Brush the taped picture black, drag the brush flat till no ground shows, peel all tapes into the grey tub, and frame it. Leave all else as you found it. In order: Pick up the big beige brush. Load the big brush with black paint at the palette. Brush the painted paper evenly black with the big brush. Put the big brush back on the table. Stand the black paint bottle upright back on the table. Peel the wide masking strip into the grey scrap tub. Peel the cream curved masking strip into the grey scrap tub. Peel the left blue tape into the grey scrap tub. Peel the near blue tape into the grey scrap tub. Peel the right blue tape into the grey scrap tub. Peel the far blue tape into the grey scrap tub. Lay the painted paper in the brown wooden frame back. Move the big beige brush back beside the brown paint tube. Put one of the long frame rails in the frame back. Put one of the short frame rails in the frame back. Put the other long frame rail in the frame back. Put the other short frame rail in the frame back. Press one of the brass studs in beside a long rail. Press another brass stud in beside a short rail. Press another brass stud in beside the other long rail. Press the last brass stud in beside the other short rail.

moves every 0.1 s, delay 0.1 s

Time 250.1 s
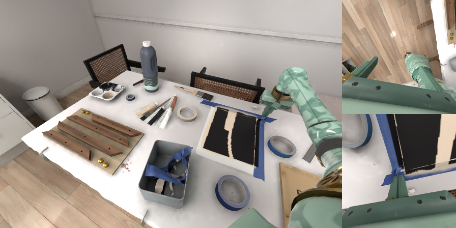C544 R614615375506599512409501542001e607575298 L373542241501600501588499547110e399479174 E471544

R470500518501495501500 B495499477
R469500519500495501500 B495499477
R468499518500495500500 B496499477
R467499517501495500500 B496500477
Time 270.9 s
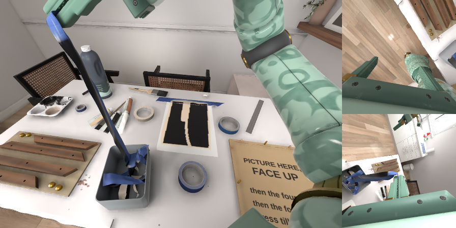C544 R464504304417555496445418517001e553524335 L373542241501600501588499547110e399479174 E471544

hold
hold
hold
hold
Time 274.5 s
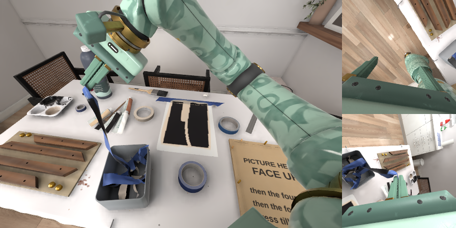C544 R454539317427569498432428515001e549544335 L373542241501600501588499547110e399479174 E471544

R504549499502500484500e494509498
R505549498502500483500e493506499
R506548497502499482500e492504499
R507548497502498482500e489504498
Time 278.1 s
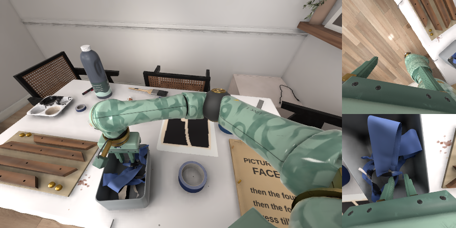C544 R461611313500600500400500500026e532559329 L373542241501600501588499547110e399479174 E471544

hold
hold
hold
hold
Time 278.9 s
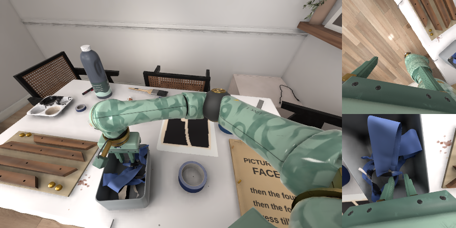C544 R461611313500600500400500500026e532559329 L373542241501600501588499547110e399479174 E471544

hold
hold
hold
hold
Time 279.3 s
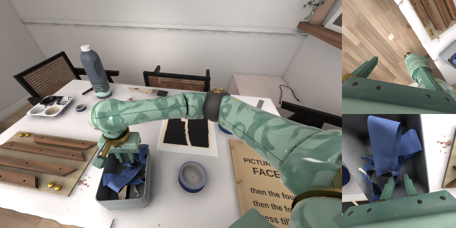C544 R461611313500600500400500500026e532559329 L373542241501600501588499547110e399479174 E471544

hold
hold
hold
hold
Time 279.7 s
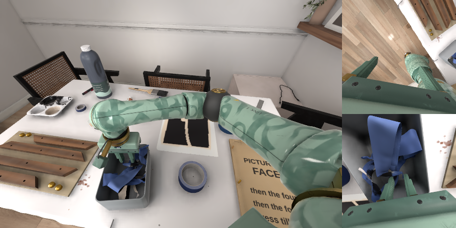C544 R461611313500600500400500500026e532559329 L373542241501600501588499547110e399479174 E471544

hold
hold
hold
hold
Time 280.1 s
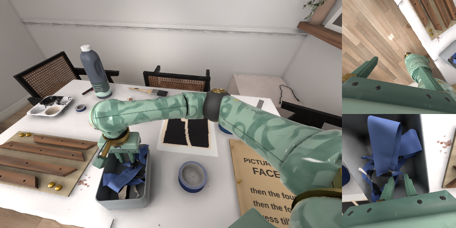C544 R461611313500600500400500500026e532559329 L373542241501600501588499547110e399479174 E471544

hold
hold
hold
hold
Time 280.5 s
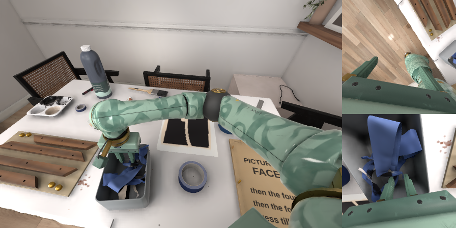C544 R461611313500600500400500500026e532559329 L373542241501600501588499547110e399479174 E471544

hold
hold
hold
hold
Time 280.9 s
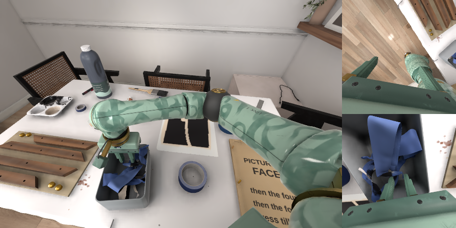C544 R461611313500600500400500500026e532559329 L373542241501600501588499547110e399479174 E471544

hold
hold
hold
hold
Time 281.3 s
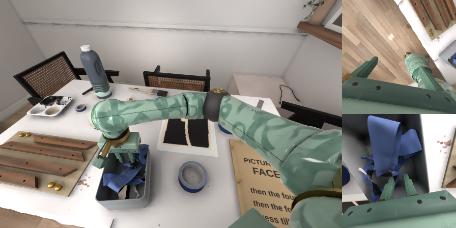C544 R461611313500600500400500500026e532559329 L373542241501600501588499547110e399479174 E471544

hold
hold
hold
hold
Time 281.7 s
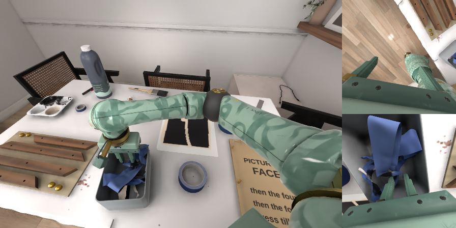C544 R461611313500600500400500500026e532559329 L373542241501600501588499547110e399479174 E471544

hold
hold
hold
hold
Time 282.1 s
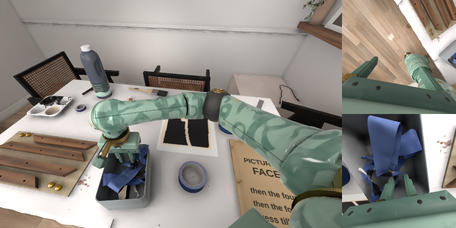C544 R461611313500600500400500500026e532559329 L373542241501600501588499547110e399479174 E471544

hold
R500487500
R499469500e496481504
R499460500
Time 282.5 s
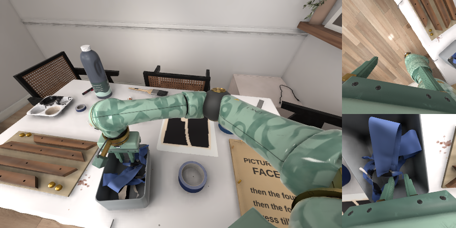C544 R461608313500600500400500500026e532558329 L373542241501600501588499547110e399479174 E471544

R500459499
R503459501
R506458504
R509458505
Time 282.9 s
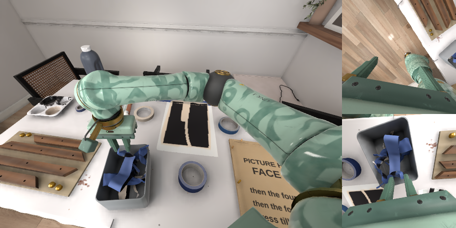C544 R462588314499600500400499500026e532541332 L373542241501600501588499547110e399479174 E471544

R510459505
R507471503
R503488501
hold
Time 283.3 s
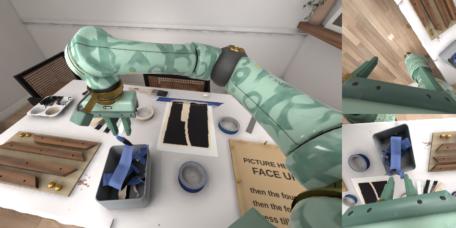C544 R465574316499600500400499500026e534532333 L372542241501600501588499547110e399479174 E471544

hold
hold
hold
hold
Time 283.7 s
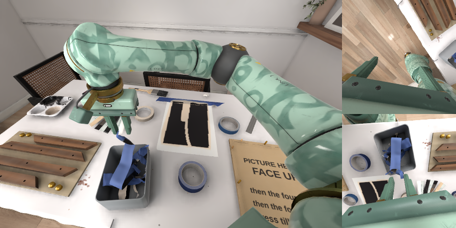C544 R465574316500600500400500500026e534532333 L373542241501600501588499547110e399479174 E471544

hold
hold
R491512502500498500500
R482525505500497500500e483525495
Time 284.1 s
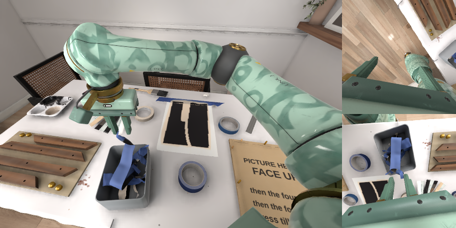C544 R465574316500600500400500500026e534532333 L373542241501600501588499547110e399479174 E471544

R481530505500497500500e483530494
R485531504500497500500
R491531502
R495531500
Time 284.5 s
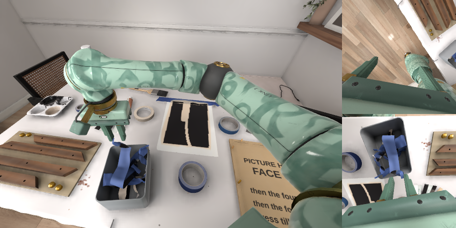C544 R458586318501600499400501495026e528543331 L373542241501600501588499547110e399479174 E471544

R498530499
R499529498
R500527497
R500526497
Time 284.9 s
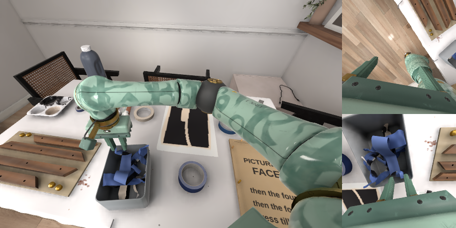C544 R456600317500600499400500495026e527553329 L373542241501600501588499547110e399479174 E471544

R499526497
R500523497
R500513498
R500501499
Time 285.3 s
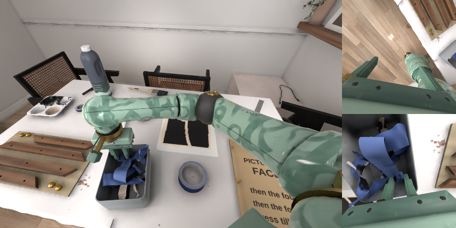C544 R456611316500600499400500495026e527561326 L373542241501600501588499547110e399479174 E471544

R500482499
R500466498
R500460497
R500459497e497473505
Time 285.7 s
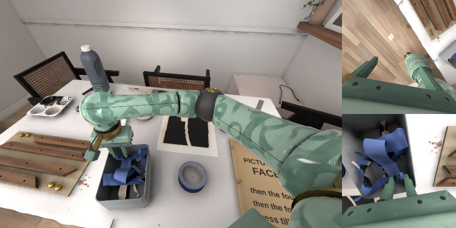C544 R456605316500600500400500495026e527556328 L373542241501600501588499547110e399479174 E471544

R501458497e497472505
R503457496e498468505
R504457495e499466503
R504458495
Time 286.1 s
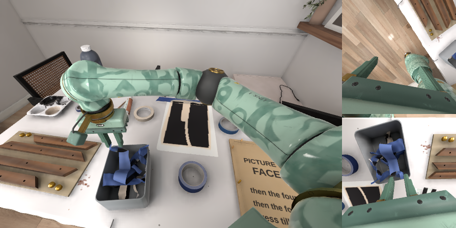C544 R456586314500600500400500495026e526543330 L373542241501600501588499547110e399479174 E471544

R503475497
R501492499
hold
hold
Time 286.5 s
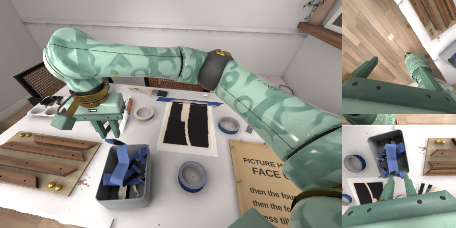C544 R457575313500600500400500495026e526534331 L372542241501600501588499547110e399479174 E471544

hold
hold
hold
hold
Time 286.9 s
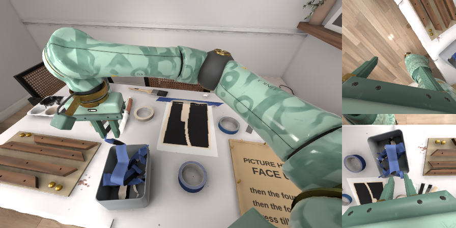C544 R457575313500600500400500495026e526534331 L373542241501600501588499547110e399479174 E471544

hold
hold
hold
hold
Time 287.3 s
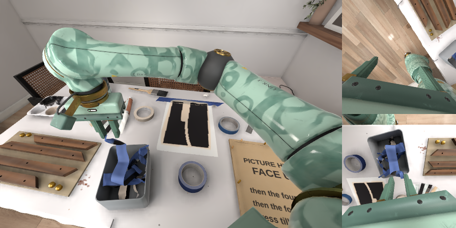C544 R457575313500600500400500495026e526534331 L373542241501600501588499547110e399479174 E471544

hold
R500499495 L499527505508499499484e478531482
R500498491 L499555511517499498468e465558469
R498498488 L502564516520501497500e469562473
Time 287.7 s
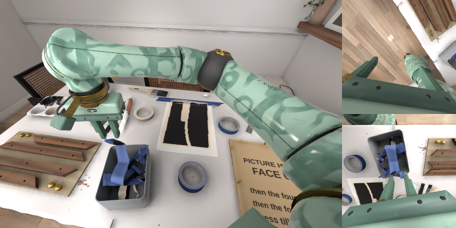C544 R457575313500600500400500495026e525534330 L372547242501600505588497548110e394484171 E471544

R499498490 L509559522519502496482e476557482
R501498495 L519552532518504493500
L526545538517507491484
L530530539512508490500
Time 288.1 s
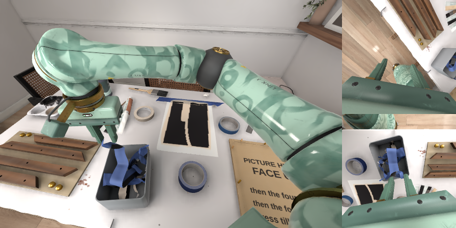C544 R457574309500600500400500495026e524533330 L377575254512593536588474539048e380516164 E471544

L533516536507508489500
L535508536505508488500e487594532
L540501541502509486500e493584550
L548495545500511484500e497561565
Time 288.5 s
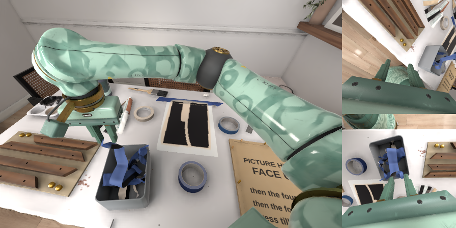C544 R457574309500600500400500495026e524533330 L390582268530585542586457526046e375544173 E471544

L552492545499512483500e501540566
L553489543498512481500e506529566
L554489542497512479500e513527566
L554491540497511478500e520524562
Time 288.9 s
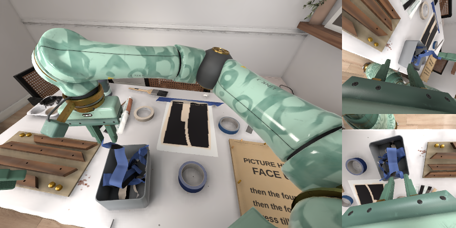C544 R457574309500600500400500495026e524533330 L411579287558575533576436512046e375565202 E471544

L554494539497511477500
L554498538497512476500
L554503537498512474500
L547506532499509476500
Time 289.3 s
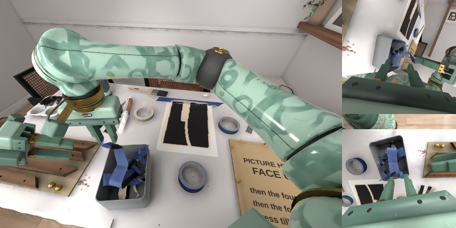C544 R457574309500600500400500495026e524533330 L435576305585551515551414505046e386574229 E471544

L526504517500504487500
hold
hold
hold
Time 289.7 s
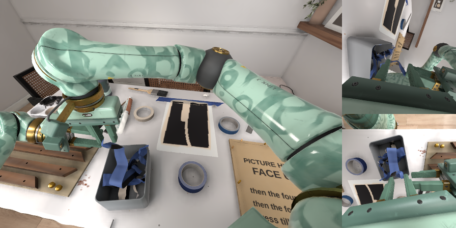C544 R457574309500600500400500495026e524533330 L448578314595531506531405502046e396578240 E471544

R501500500
L500500500500500499489
L505502501500504497500
L511505503500510494497
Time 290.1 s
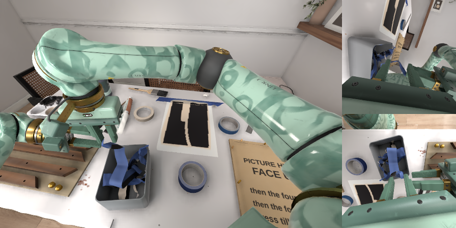C544 R457574309500600500400500495026e524533330 L447578314595531506531405502035e396578240 E471544

L516507503500510494500
L521507501500507496500
L524506499
L525505498500501499500
